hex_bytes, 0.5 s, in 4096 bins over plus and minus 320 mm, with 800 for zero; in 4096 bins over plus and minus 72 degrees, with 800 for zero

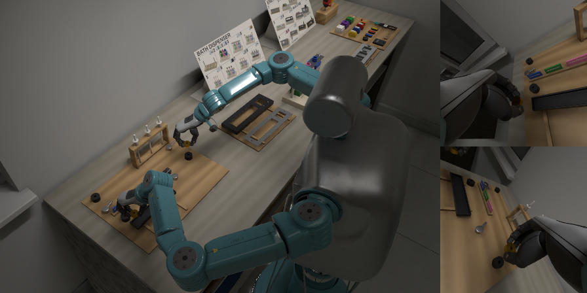R -122 1018 1011, 0 100 0, -100 0 2, 18, tips 15 31 124, 24 63 125, 6 65 125. L -275 1021 690, 0 100 0, 99 0 -14, 18, tips 15 -31 124, 24 -65 125, 7 -65 125. Base. Camera 1139, 0 72 70, 100 -1 0

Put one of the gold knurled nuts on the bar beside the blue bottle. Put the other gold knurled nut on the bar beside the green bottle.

6867975E57FB80180FF748008008008008008008008008008F882A5CF804803768F6B800800800800800800800800800800800800
